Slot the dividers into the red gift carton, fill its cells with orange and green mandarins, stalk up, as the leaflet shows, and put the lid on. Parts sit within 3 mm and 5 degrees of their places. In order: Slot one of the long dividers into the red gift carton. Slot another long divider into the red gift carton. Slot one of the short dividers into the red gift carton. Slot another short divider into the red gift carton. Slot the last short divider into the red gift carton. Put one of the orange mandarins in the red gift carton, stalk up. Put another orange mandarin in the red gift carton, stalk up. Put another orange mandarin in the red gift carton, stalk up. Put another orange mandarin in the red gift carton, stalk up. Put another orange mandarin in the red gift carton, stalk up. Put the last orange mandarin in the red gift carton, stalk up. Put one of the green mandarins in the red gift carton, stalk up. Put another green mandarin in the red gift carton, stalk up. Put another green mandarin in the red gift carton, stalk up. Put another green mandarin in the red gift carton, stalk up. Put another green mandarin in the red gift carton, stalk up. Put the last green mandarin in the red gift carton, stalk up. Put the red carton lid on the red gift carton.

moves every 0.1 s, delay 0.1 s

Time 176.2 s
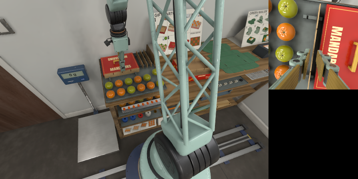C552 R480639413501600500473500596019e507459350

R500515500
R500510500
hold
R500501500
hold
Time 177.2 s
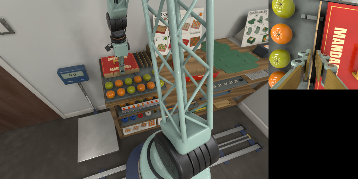C552 R480646413500600500473500596006e505462355

hold
hold
hold
hold
R500492500
R500483500
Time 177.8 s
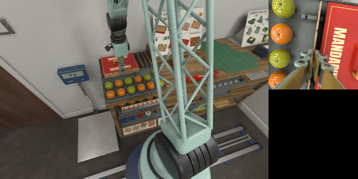C552 R480646413500600500473500596002e505462354

R501472500
R503467501
R512467502
R522474504
R536482506
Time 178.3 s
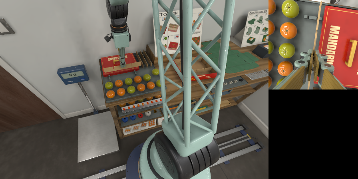C552 R483630414500600501473499596002e511455344

R546489508499501499500
R551495509
R552498509500501497500
R553500509
R553501509501502497500
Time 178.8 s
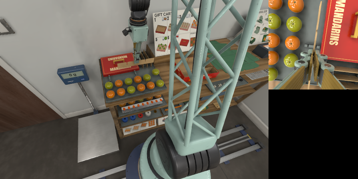C552 R509625418498600500474500597002e525452342

R553500509
R552500509500501496500
R553501510500501496500
R553501510500501496500
R553500509
